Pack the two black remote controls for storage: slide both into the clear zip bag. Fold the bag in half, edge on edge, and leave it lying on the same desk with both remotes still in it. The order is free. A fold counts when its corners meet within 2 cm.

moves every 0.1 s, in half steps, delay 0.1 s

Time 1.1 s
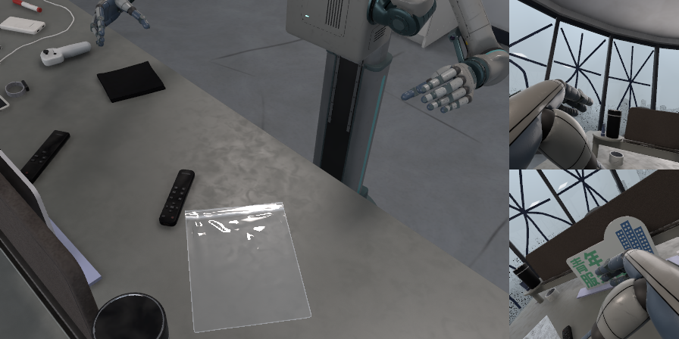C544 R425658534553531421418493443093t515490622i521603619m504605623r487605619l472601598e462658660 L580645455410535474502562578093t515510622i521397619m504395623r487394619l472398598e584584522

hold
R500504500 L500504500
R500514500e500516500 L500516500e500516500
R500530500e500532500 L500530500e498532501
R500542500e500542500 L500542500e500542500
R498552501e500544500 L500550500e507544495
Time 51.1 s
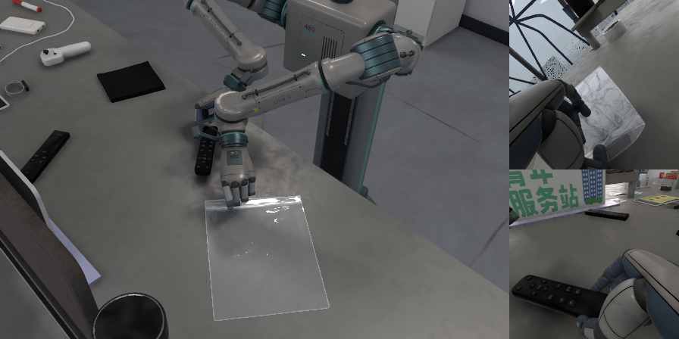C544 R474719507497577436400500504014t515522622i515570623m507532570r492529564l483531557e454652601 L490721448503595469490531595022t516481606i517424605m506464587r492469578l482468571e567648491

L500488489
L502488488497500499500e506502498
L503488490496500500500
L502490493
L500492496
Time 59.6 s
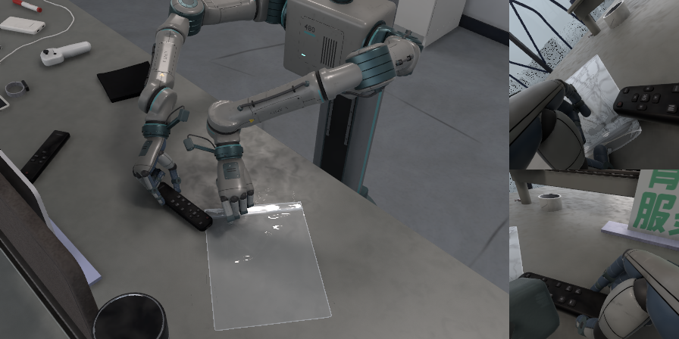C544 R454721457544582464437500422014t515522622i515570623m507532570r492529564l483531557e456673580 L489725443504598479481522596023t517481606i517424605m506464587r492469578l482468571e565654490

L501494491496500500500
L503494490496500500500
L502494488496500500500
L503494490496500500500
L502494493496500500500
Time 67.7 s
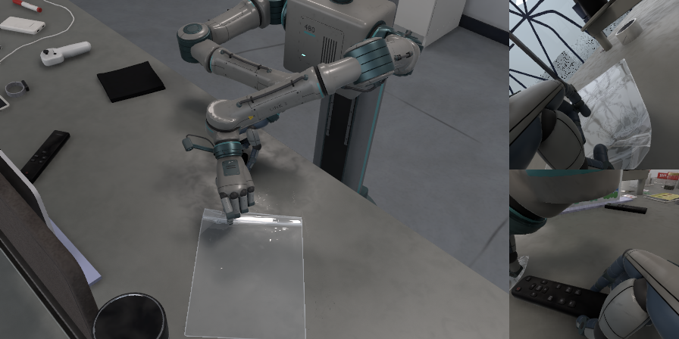C544 R494720482494580440400500509014t514522622i515570623m507532570r492529564l483531557e464695571 L490718436506594467482533593022t517481606i517424605m506464587r492469578l482468571e564652491

Re523576504
Re529576503
R502502499e524550501
R503500497498502501500e509512496
R505498496498506501500
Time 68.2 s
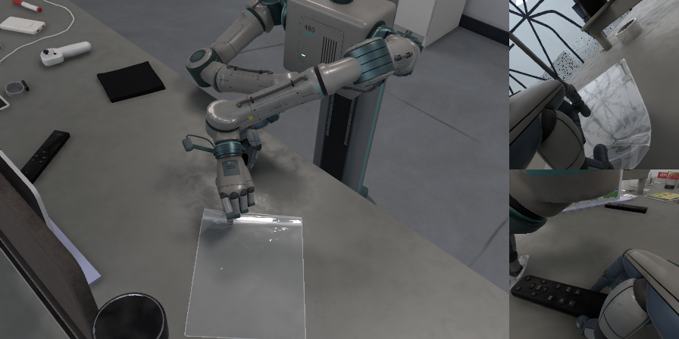C544 R494720482494580440400500509014t514522622i515570623m507532570r492529564l483531557e469709571 L490718436506594467482533593022t517481606i517424605m506464587r492469578l482468571e564652491

R508498493498508501500
R509496490498508501500
R509496486500508500500
R508498482500508500500
R505500479
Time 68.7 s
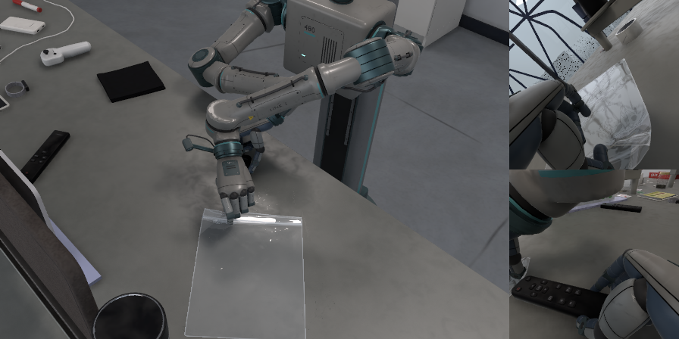C544 R496720479490579439401500517014t514522622i515570623m507532570r492529564l483531557e472705566 L490718436506594467482533593022t517481606i517424605m506464587r492469578l482468571e564652491

R502500478500502500500
R500500478500502500500
R499500477500502500500
R497500475
R496498474
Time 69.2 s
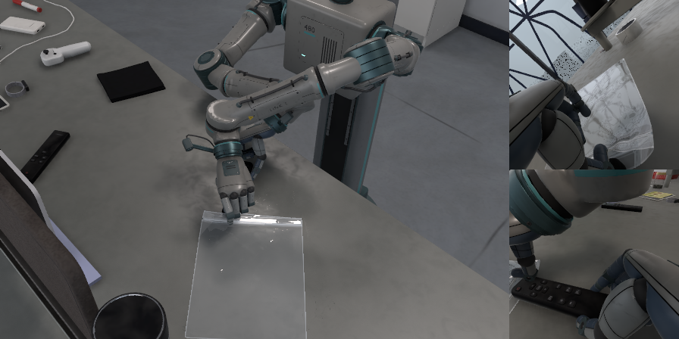C544 R496720473488579440402500519014t514522622i515570623m507532570r492529564l483531557e476705562 L490718436506594467482533593022t517481606i517424605m506464587r492469578l482468571e564652491

R496500474
R496500474
R496498474e523510489
R497498475e524512490
R496500480e522512491
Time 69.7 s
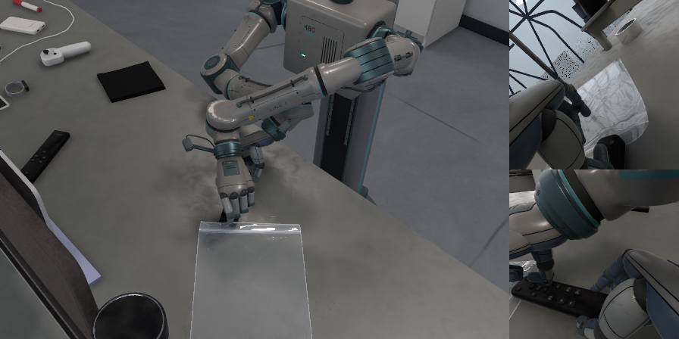C544 R495720466488579440402500519014t514522622i515570623m507532570r492529564l483531557e482707559 L490718436506594467482533593022t517481606i517424605m506464587r492469578l482468571e564652491

R496500484e519512493
R497500488e516512496
R500500494500500500500e510508498
hold
hold
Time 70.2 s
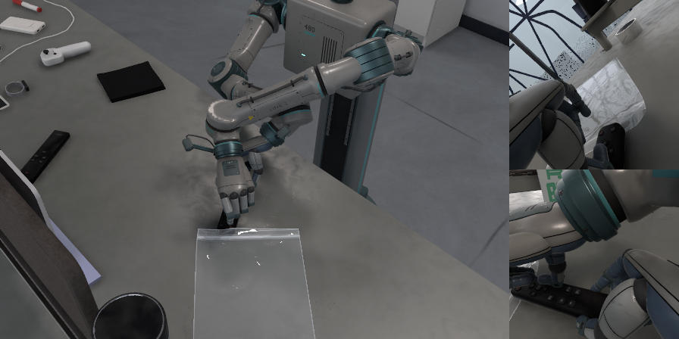C544 R494720462488579440402500519014t514522622i515570623m507532570r492529564l483531557e485710558 L490718436506594467482533593022t517480606i517424605m506464587r492469578l482468571e564652491

Lt500502500i500498500
L500496496t498512509i498490511
L502492488t497528516i498481516
L503488480503502501500t498530513i499477511
L505488474509504501500t495525506i501484503
L509496468515508500500t499523499i501492498
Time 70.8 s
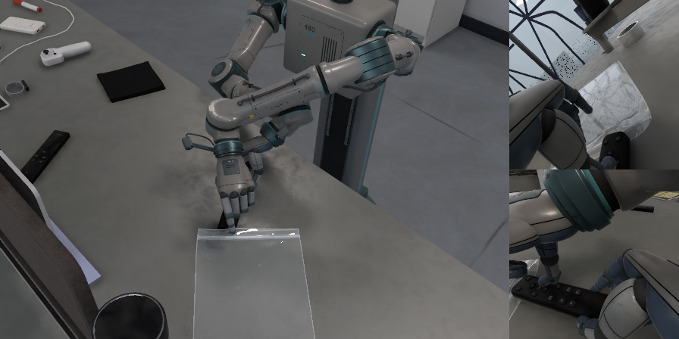C544 R495720463488579440402500519014t514522622i515570623m507532570r492529564l483531557e485710558 L490714433505595469483532593050t515497623i515402620m506464587r492469578l482468571e566651490

L511494461520512503500t499519496
Rt506535487 L517490461522514506500t501515496
L520486464523516510500t500503499
L525490466521518515500t500494502
L528494467517518521500t499491502
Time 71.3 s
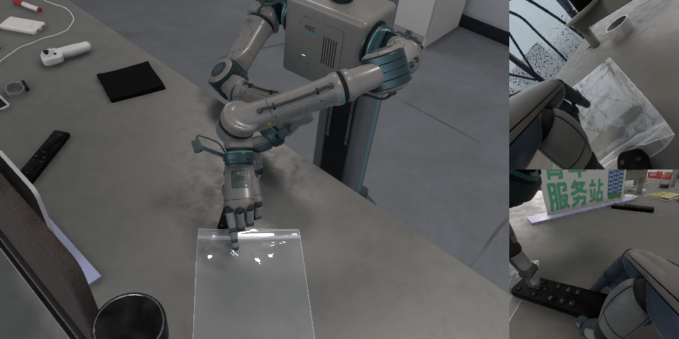C544 R494720462488579440402500519014t515522622i515570623m507532570r492529564l483531557e485710558 L494712424498599488493512599073t515518620i515397619m506464587r492469578l482468571e577654484

L532496468515518526500t500493501
L534496472512518530500
L536498473509516533500
L536500473509516533500
L535502473510516530500
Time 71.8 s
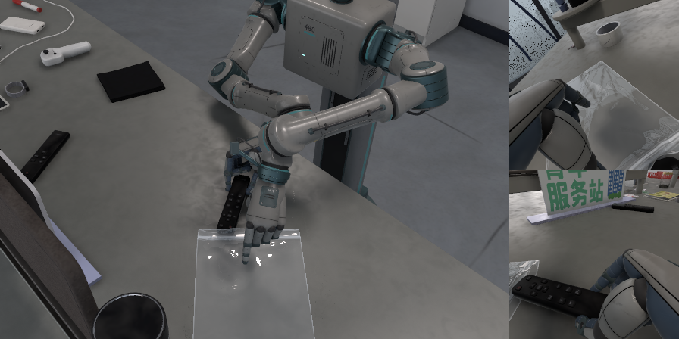C544 R494720462488579440402500519014t515522622i515570623m507532570r492529564l483531557e485710558 L502711417471596502509500600065t515510622i515397619m506464587r492469578l482468571e599661478

L532504477509514529500
L525512486507510523500
L517520493505508517500
L510526503504506509500
L506532509502502506500
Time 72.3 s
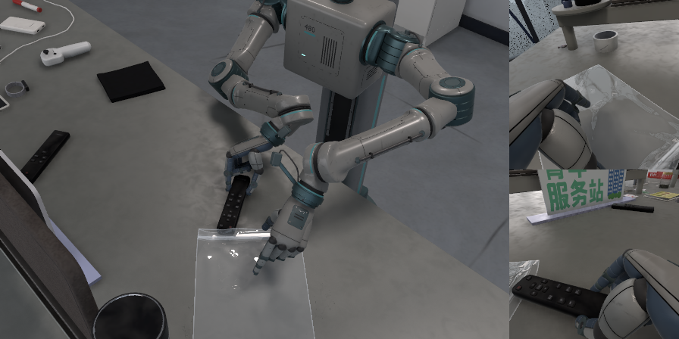C544 R494720462488579440402500519014t515522622i515570623m507532570r492529564l483531557e485710558 L508714413453587513520497598065t515510622i515397619m506464587r492469578l482468571e610669478

Rt503535486 L502532510
L499530509e504514499
L498524505e502512499
L499520503e499510498
L500516500
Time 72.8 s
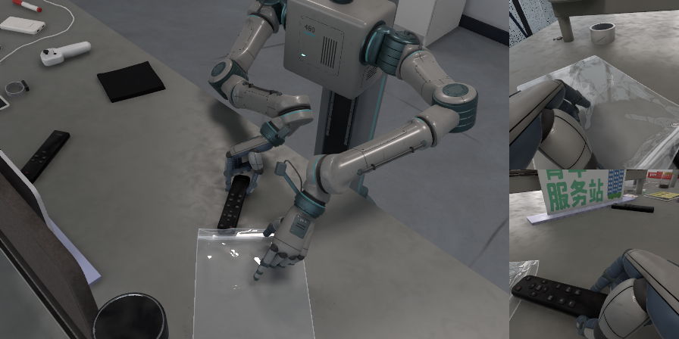C544 R494720462488579440402500519014t515522622i515570623m507532570r492529564l483531557e485710558 L508722415452587513520496598065t515510622i515397619m506464587r492469578l482468571e612672477

L500514500
L500510500
hold
L500506500
Lt498500501
hold
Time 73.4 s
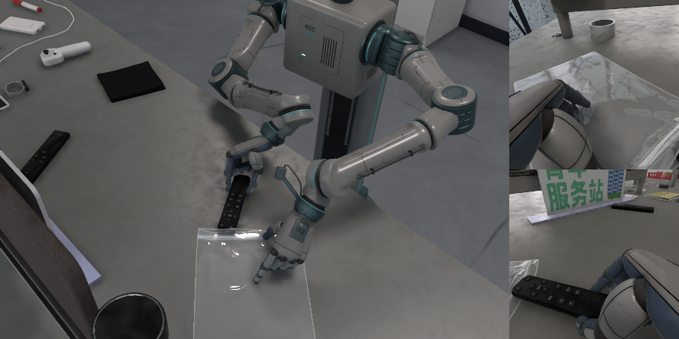C544 R494720462488579440402500519014t515522622i515570623m507532570r492529564l483531557e485710558 L508724415451586513520496598065t517510622i516397619m506464587r492469578l482468571e612672477

Lt497499501
Lt496499500
hold
R497502499 Li500499500
R497502497
R496504495500498500500 Lt495499500
R497504493 Lt495498499
